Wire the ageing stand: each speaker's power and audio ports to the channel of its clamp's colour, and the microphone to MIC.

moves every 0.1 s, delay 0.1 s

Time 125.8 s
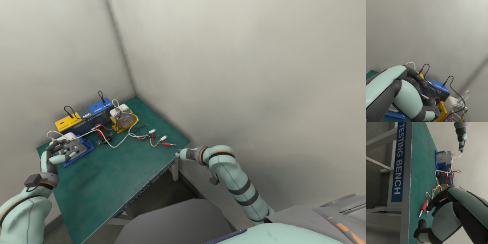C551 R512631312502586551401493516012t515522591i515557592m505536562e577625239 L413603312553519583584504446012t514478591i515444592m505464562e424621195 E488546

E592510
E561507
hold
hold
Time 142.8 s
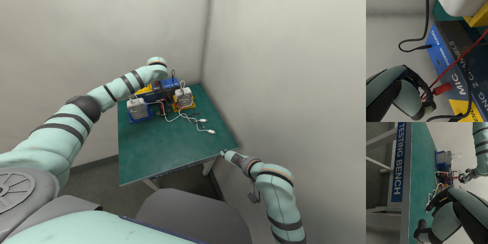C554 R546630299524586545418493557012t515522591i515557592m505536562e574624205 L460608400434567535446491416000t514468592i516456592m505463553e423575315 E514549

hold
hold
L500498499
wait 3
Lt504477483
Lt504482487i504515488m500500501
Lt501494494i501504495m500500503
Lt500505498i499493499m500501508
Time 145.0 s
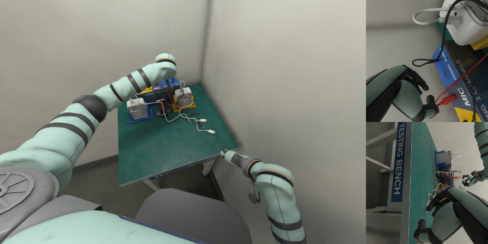C554 R546630299524586545418493557012t515522591i515557592m505536562e574624205 L471601394434567535446491416005t515474590i515448591m505464562e428575317 E514549

L537478479t500500501i500498501
L532482482e524497504
L525485485
L514491491
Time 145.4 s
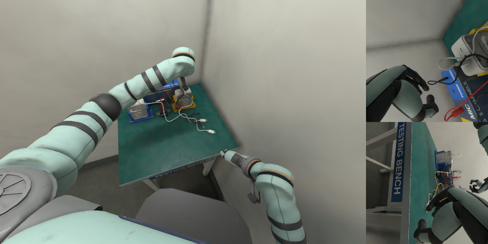C554 R546630299524586545418493557012t515522591i515557592m505536562e573624205 L488592385434567535446491416005t515473591i515448592m505464562e441575319 E514549

hold
L500498499
hold
hold
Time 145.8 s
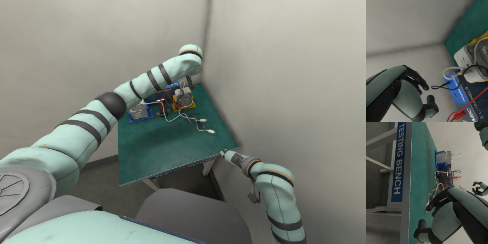C554 R546629299524586545418493557012t515522591i515557592m505536562e574624205 L491591384434567534446490416005t515473591i515447592m505464562e443575319 E514549

hold
L499499499
hold
L499499499
L499499499
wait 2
L500500498
L505512494496502495500
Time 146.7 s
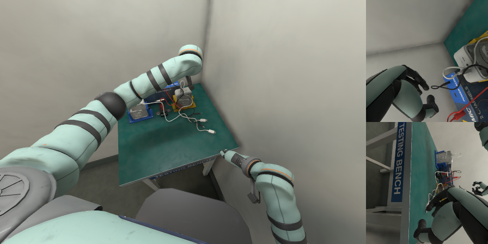C554 R546630299524586545418493557012t515522591i515557592m505536562e574624205 L491591384434567534446490416005t515473591i515447592m505464562e442575319 E514549

L515534485489503485500e499521490
L525555474482503473500e499537481
L533567462476502463500e498549471
L535567453472499455500i499500500e496556461
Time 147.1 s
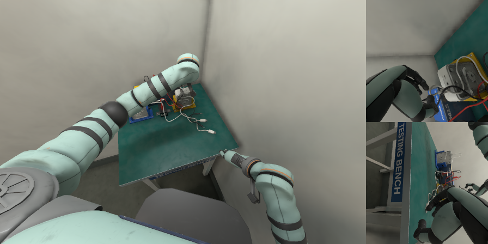C554 R546630299523586545418493557012t515522591i515557592m505536562e574624205 L498607377453585524441490420005t515473591i515447592m505464562e442584314 E514549

L532557451472493450500e495557452
L523542458474487450500e495552446
L510528469478483455500e496543446
L499518481482481464500e497532452
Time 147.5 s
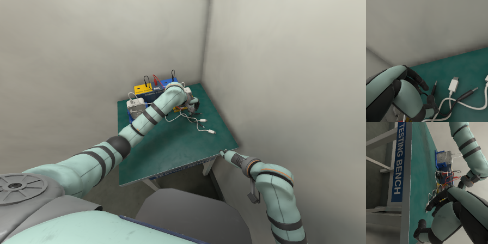C554 R546630299523586545418493557012t515522591i515557592m505536562e574624205 L514632357522596485445499416005t515473591i515447592m505464562e440608294 E514549

L494511490488484475500e498520465
L495505495494491487500e499510480
L498501498498497495500
hold
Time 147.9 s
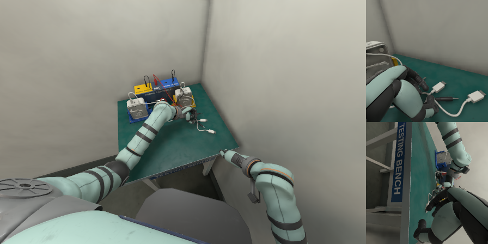C554 R546630300524586545418493557012t515522591i515557592m505536562e574624206 L514638351561576477465500406005t515473591i515447592m505464562e439618279 E514549

hold
L502499499500504501500
L504501498501508501500
L506502498501512501500
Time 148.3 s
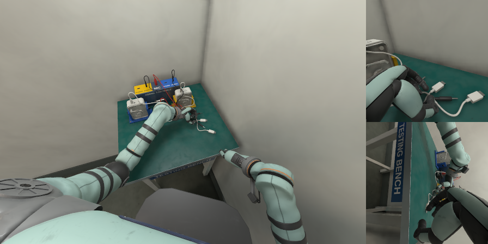C554 R546630300524586545418493557012t515522591i515557592m505536562e574624206 L514638351561575476463500407005t515473591i515447592m505464562e439618279 E514549

L508503498501515502500
L507503498501514502500
L506502498501511501500
L504504498500508501500
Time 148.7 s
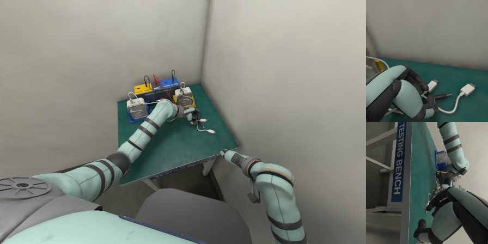C554 R546630300524586545418493557012t515522591i515557592m505536562e574624205 L518640350553577464444500417005t515473591i515447592m505464562e440614287 E514549

L502507498500505500500
L501507499500503500500
L500505500
L500502499
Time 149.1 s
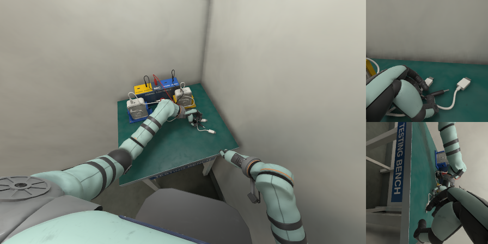C554 R546630299524586545418493557012t515522591i515557592m505536562e574624206 L519643349550577461438500421005t515473591i515447592m505464562e442613288 E514549

hold
hold
Lt500498499i501503500
Lt500495499i501505500
Lt500496500
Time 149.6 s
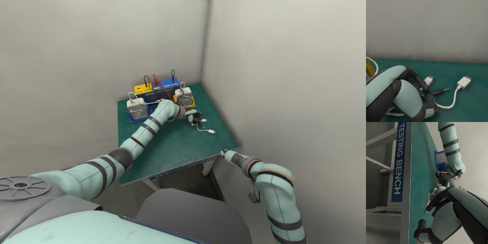C554 R546630300524586545418493557012t515522591i515557592m505536562e574624206 L519644350550577461438500422003t515472591i515449592m505464562e442613288 E514549

Lt500497500i500505500
Lt500498500i500505500
Lt499497500i500505500
Lt500497500
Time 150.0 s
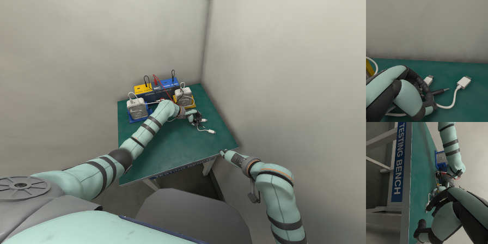C554 R546630300524586545418493557012t515522591i515557592m505536562e574624206 L519644350550577461438500422000t515469591i516454592m505464562e442613288 E514549

Lt501497497i501504497m500500499
Lt501492494i502508494m500500498
Lt502488492i503511492m500500497
Lm500500497
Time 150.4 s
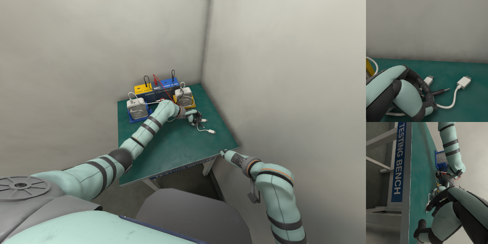C554 R546630300524586545418493557012t515522591i515557592m505536562e574624206 L519644350550577461438500422000t515469590i516455592m505464561e442613288 E514549

Lt501487493m500500497
Lm500500497
hold
Lm500500497
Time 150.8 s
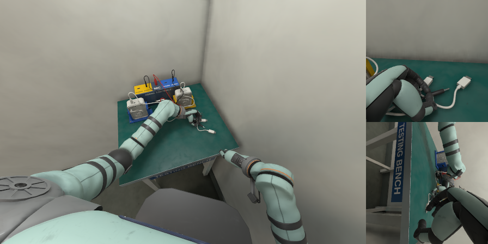C554 R546630300524586545418493557012t515522591i515557592m505536562e574624206 L519644350550577461438500422000t515469591i516455592m506464557e442613288 E514549

hold
hold
L500495499t502485491i503513491m500499498
L500489499t503482488i504516488
L500479499t502486492i503512492
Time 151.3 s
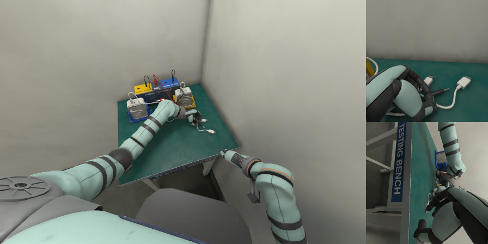C554 R546630300524586545418493557012t515522591i515557592m505536562e574624206 L519643349549578461438500422000t515469591i516455592m506463554e442613288 E514549

L499471499t501490495i502508495m500499499
L499464499t501491495
L500460499t501489494i502510494
L500461499t502487492i503511493e498492510
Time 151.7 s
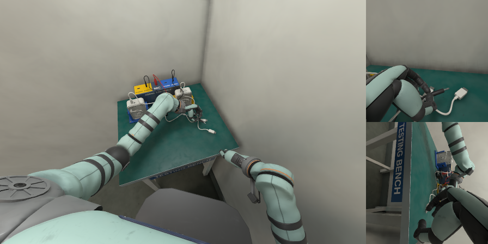C554 R546630299524586545418493557012t515522591i515557592m505536562e574624206 L518632349549578461438500421000t515469591i516455592m506462553e439611291 E514549

L500466499t502486491i503513491
L500472500t502484490i503514490
L500478500t503482488i504516488
L500487499t502483489i503515489
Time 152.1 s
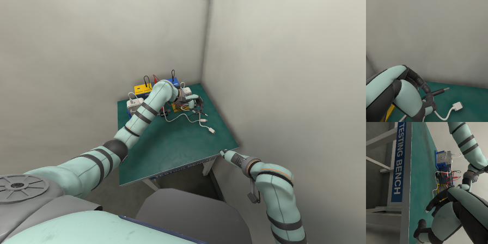C554 R546630300524586545418493557012t515522591i515557592m505536562e574624206 L519617350549578461438500421000t515469591i516455592m506462553e438607295 E514549

Lt502487492i503511492
Lt501491495i501508495
hold
hold
